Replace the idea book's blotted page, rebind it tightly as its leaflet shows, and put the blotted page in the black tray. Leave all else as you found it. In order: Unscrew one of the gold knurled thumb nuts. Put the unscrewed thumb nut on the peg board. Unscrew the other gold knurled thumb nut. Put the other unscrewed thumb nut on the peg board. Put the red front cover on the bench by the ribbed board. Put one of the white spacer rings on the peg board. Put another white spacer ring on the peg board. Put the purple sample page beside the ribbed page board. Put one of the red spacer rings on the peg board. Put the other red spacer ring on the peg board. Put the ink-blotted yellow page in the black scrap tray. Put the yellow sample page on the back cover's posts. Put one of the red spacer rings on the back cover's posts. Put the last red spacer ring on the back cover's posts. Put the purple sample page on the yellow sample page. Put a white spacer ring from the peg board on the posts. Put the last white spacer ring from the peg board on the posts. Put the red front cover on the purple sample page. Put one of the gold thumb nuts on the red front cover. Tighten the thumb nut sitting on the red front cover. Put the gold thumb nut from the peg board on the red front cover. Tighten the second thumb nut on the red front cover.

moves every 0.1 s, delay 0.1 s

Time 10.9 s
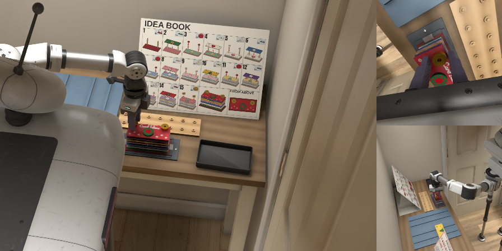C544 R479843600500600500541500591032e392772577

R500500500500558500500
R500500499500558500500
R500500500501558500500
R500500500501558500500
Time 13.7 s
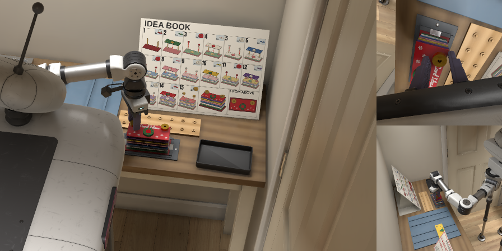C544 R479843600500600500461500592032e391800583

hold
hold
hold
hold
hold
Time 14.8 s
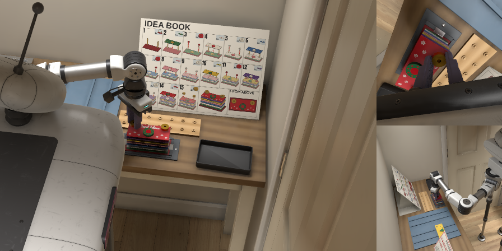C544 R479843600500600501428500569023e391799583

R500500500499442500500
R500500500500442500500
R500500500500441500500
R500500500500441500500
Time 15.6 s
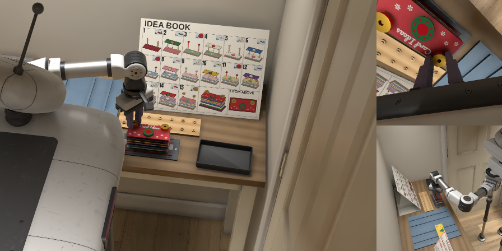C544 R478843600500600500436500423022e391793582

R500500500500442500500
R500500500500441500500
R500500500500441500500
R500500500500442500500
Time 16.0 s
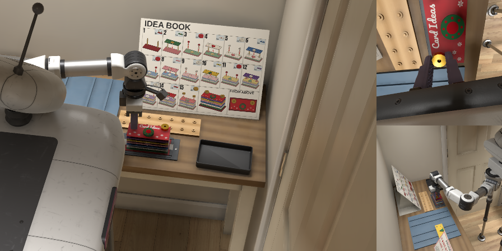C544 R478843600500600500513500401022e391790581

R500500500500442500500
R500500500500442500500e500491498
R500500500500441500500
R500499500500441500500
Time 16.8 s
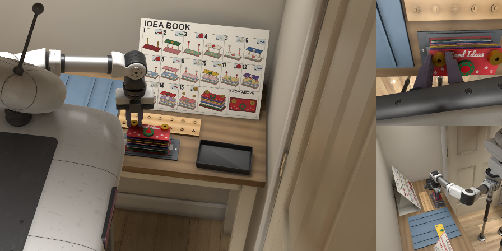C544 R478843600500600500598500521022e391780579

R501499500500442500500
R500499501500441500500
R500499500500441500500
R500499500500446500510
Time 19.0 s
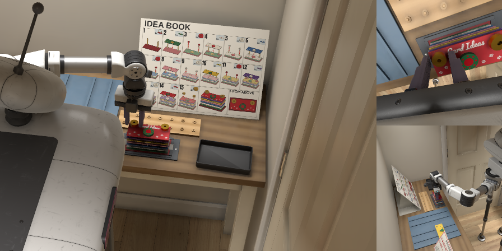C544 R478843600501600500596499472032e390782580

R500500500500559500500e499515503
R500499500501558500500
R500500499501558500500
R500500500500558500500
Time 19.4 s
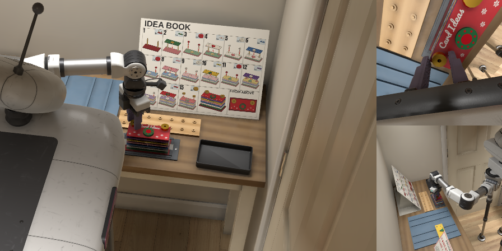C544 R478843600501600500544500410032e390788581

R500500500500558501500
R500501500500558500500
R500501499500559500500
R500500500500558500500
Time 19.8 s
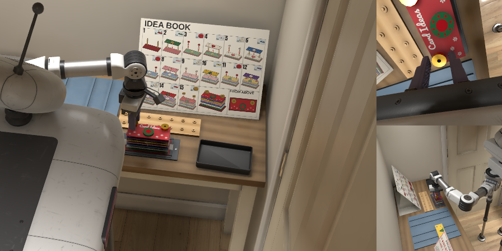C544 R479843600500600500464500407032e390791582

R500500500500558500500
R500500500500558500500
R500500500500558500500
R500500500500558500500e503510502
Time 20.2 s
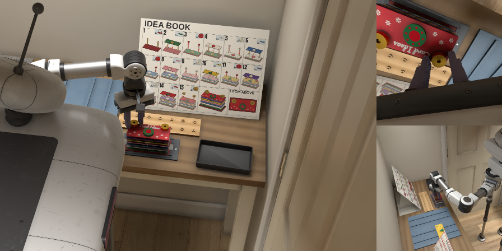C544 R478843600501600500407500463032e390795582

R500500500501559500500
R500500500501559500500
R500500500500558500500
R500500500500558500500
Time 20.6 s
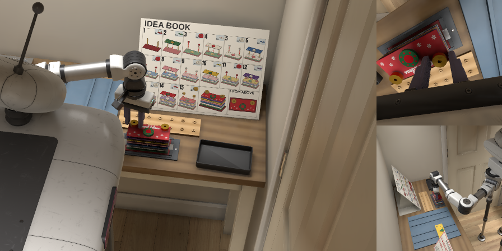C544 R479843600501600500410500543032e391798583

R500501500500555500500
R500500500500536500500
hold
hold
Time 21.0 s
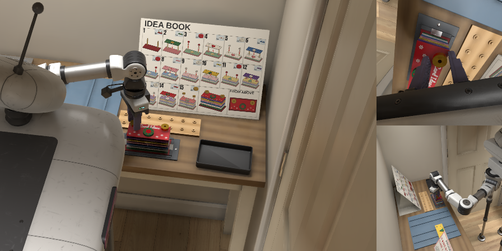C544 R479843600501600500459501591032e391800583

R500500500501500500477
hold
hold
hold
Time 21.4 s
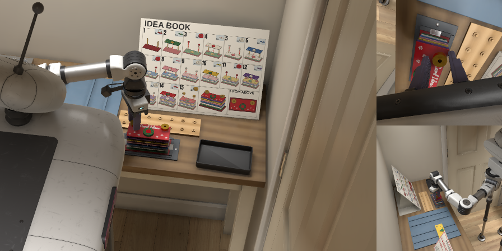C544 R479843600501600500461500592032e391800583

hold
hold
hold
hold
R500500500499477500500
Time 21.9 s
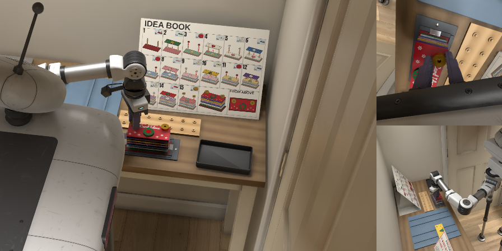C544 R479843600501600501461500592024e391800583

R500500500499454500500
R500500500500442500500e501497500
R500500500500442500500
R500500500500442500500
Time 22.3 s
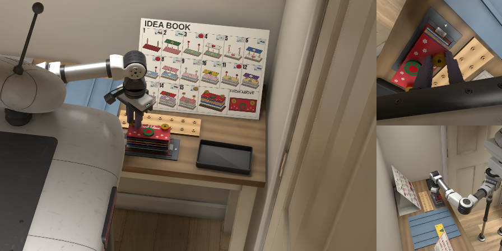C544 R479843600500600500421500561024e391798583

R500500500499442500500
R500500500499441500500
R500500500500441500500
R500500500500442500500
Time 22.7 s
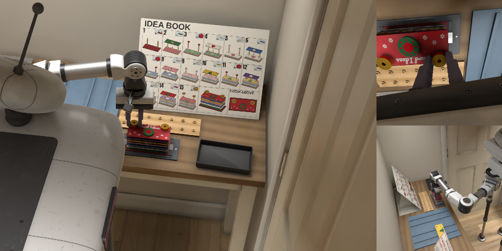C544 R479843600500600500401500484024e391796582

R500500500500442500500
R500500500500442500500e499495499
R500500500500442500500
R500500500500442500500
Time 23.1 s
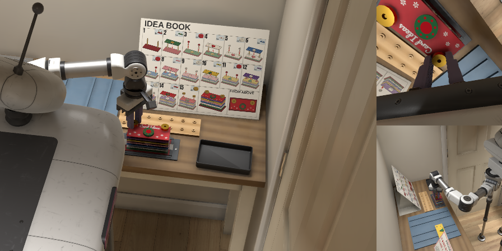C544 R479843600500600500445500417024e391793582

R500500500500441500500
R500500500500441500500
R500500500500442500500
R500500500500442500500
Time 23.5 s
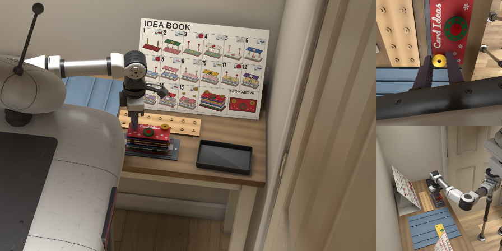C544 R479843600500600500524500403024e390789581

R500500500500442500500e500491498
R500500500500442500500
R500499500500442500500
R500499500500441500500
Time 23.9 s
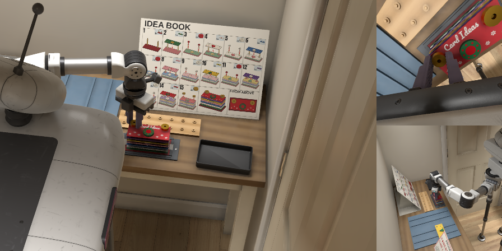C544 R479843600500600500587500451024e391784580

R500499500500441500500
R500499500500442500500e501488497
R500499500500442500500
R500499500500442500500
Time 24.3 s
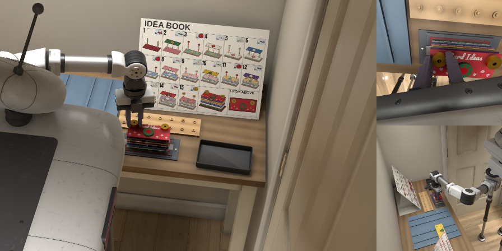C544 R478843600500600500595500530024e391779579

R500499500500441500500
R501499500500442499500
R500499500500446499510
R500499500500465500508
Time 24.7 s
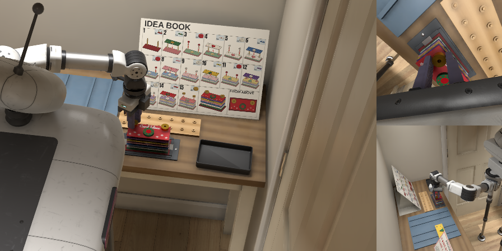C544 R478843600500600500542500591024e392772577

R500500500500485500500
hold
R500500500
hold
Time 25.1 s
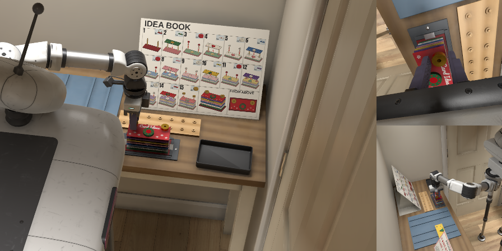C544 R478843600500600500512500599032e393769576

hold
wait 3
R500500500500523500500e498511504
R500500500500546500500
R500501501500557500500
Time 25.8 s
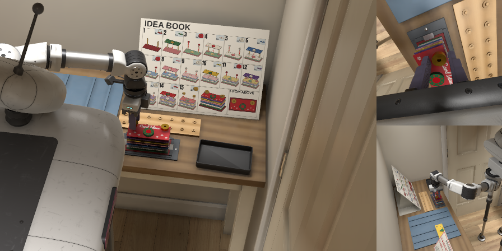C544 R479843600501600500532500595032e392771576

R500500500501558501500
R500500500501558501500
R500500499500558500500
R500501500500558500500
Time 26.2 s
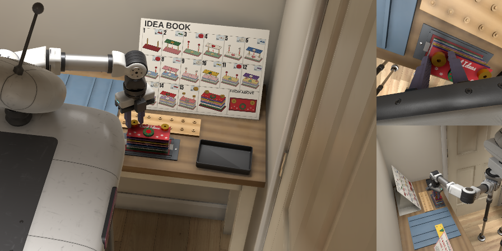C544 R479843600500600500591500542032e391777578

R499501500500558500500
R500500500500558500500e499516504
R500500500500558500500
R500500500500559500500
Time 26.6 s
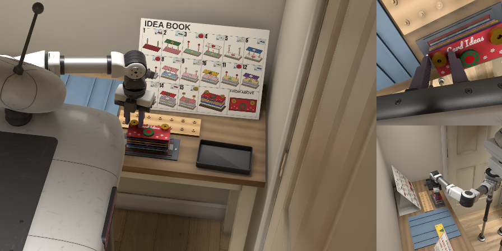C544 R479843600500600500593500462032e390783580

R500500500500559500500
R500500500500558500500
R500501500500558500500
R500500500501558500500
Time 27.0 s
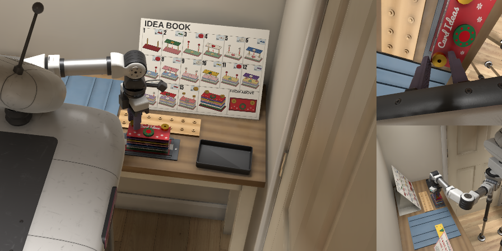C544 R479843600501600500535500406032e390788581

R500500500500558500500
R500500500500558500500
R500500500500559500500e501512502
R500500500500559500500
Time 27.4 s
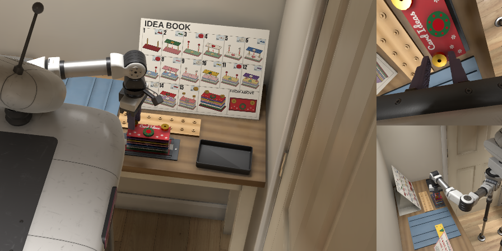C544 R478843600501600500455500411032e390792582

R500500500500558500500
R500501500500558500500
R500500499501558500500
R500500500501558500500
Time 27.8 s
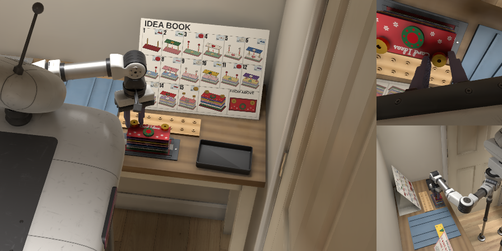C544 R479843600501600500404501472032e391796582

R500500500500558500500
R500500500500558501500
R500500500500559500500
R500500500500559500500
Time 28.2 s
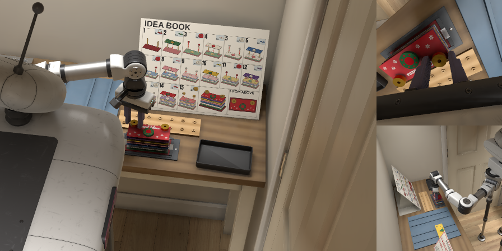C544 R479843600500600500414500552032e391798583

R499500500500554500500e502508501
R500500500500535500500
R500500500500515500500
hold
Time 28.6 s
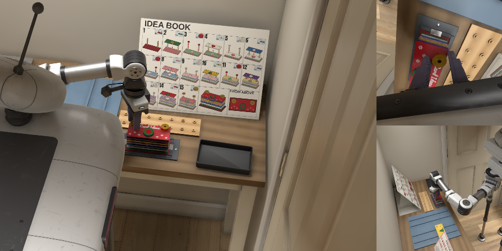C544 R479843600500600500460501592032e391801583

R500500500501500500478
hold
R500500500500499500500
hold
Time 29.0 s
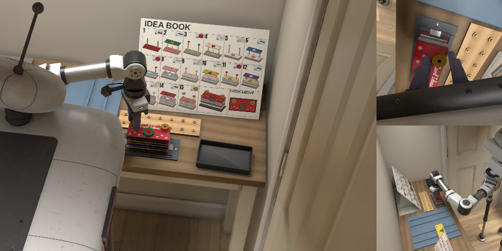C544 R479843600500600501461500592027e391800583

hold
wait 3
R500500500500477500500
R500500500500454500500e499481498
R500500500500443500500e498475497
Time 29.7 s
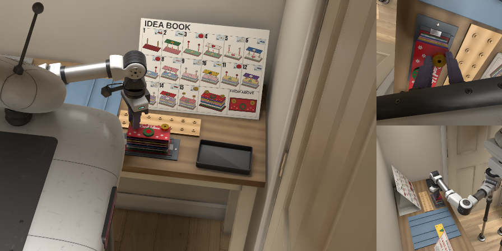C544 R478843600500600500451500587024e391800583

R500500500500442500500
R500500500500442500500
R500500500500442500500
R500500500500442500500
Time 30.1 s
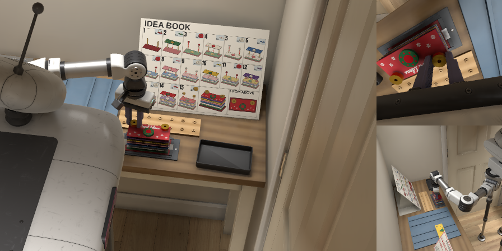C544 R479843600500600500403500525024e391792582

R500500500500441499500
R500500500500441499500
R500500500500442500500
R500500500500442500500
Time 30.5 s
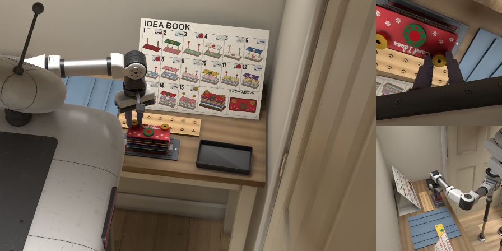C544 R479843600500600500416500446024e390788581

R500499500500442499500
R500499500500442499500e499493498
R500499500500442500500e499497499
R500500500500441500500
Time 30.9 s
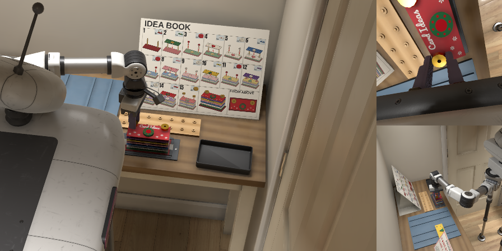C544 R478843600500600500482500402024e390784580

R500500500500441500500
R500499500500442500500
R500499500500442500500
R500499500500442500500
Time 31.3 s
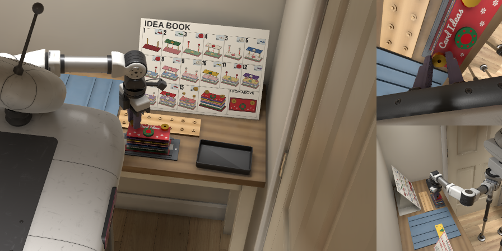C544 R478843600500600500560500420024e391780579

R500499500500442500500
R500499500500442500500e501490497
R500499500500441500500e501496499
R500499500500441500500e499503501
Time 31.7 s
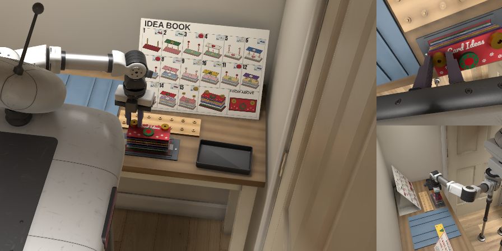C544 R478843600500600500599500490024e392774578

R500499500500442499500e499504501
R500499500500442499500
R500499500500442499500
R500499500500441500500e502496499
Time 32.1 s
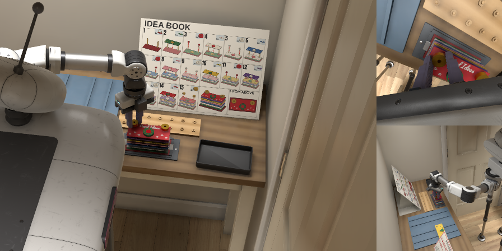C544 R478843600500600500575500566024e391774578

R500499500500445500510e500504501
R500500500500465500508
R500500500500486500500
hold
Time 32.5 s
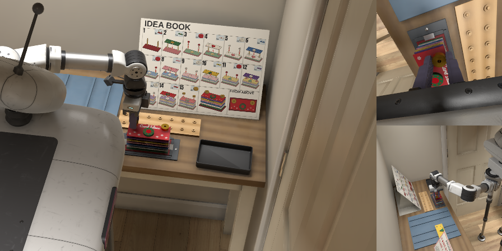C544 R478843600500600500514500599024e392773577

hold
hold
hold
hold
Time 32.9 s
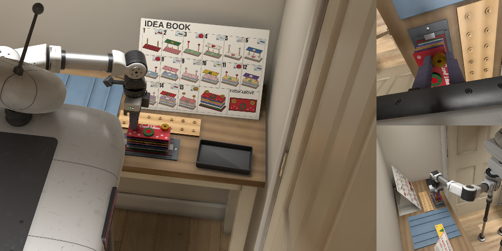C544 R478843600500600500512500599032e392773577

hold
hold
R500500500500522500500
R500500500500545500500
R500500500500557500500
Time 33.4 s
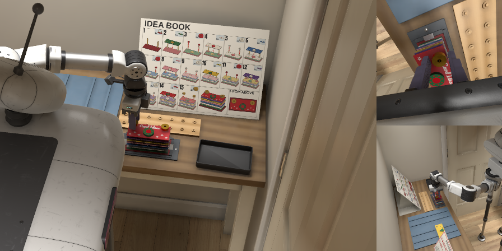C544 R479843600500600500531500595032e392774578

R500500500500558500500
R500500500500559500500e499517505
R500500500500559500500
R500500500500558500500
